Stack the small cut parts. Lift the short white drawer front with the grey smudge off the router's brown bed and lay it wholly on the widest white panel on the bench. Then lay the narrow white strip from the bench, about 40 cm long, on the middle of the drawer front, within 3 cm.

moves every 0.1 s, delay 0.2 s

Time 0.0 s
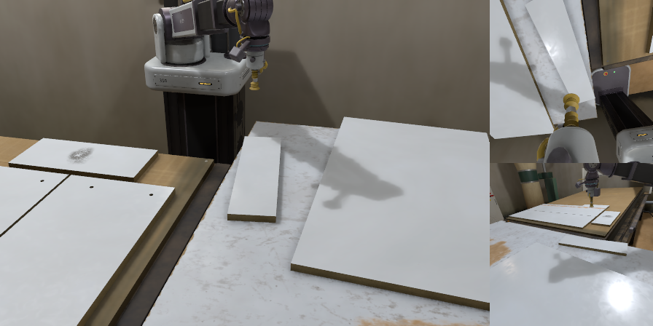C528 R506598531500600500403500523040e497556553

hold
R494502502
R483506503
R468512504
R455516505
R446519506
R443520507
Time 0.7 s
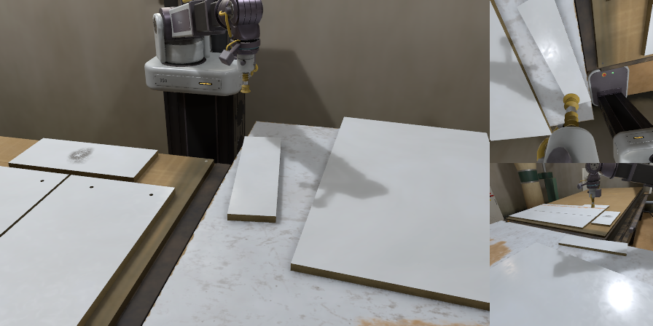C528 R498601532500600500403500523040e492558554

R442521507
R443521507
R443520507
R443520507
R444520507
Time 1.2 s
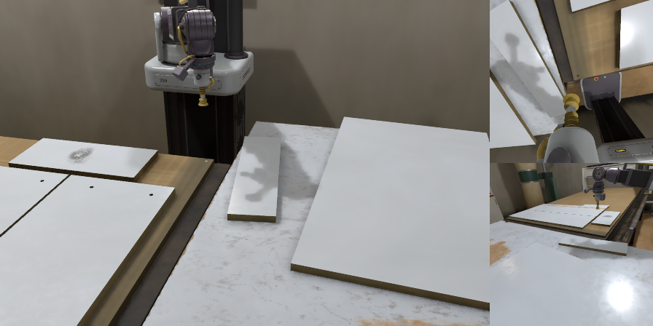C528 R472611535500600500403500523040e469567559

R444520507
R443521507
R443521507
R443521507
R443520507
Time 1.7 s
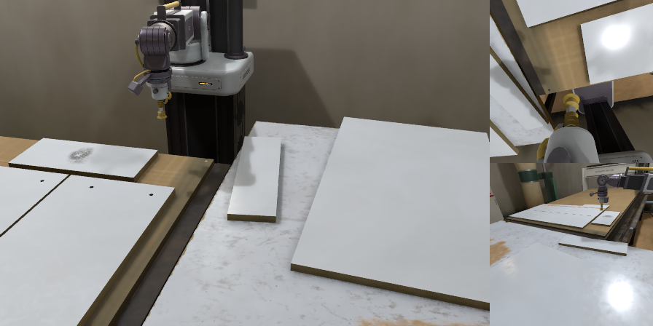C528 R445621538500600500403500523040e447575563

R443520507
R443520507
R444520507
R444520507
R452518506
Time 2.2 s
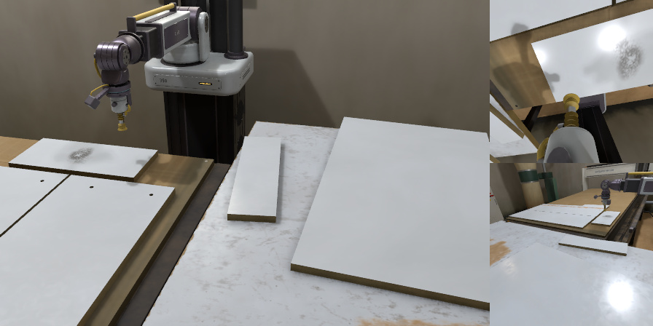C528 R418631542500600500403500523040e425583566

R463514504
R475509503
R487504502
hold
R500500500
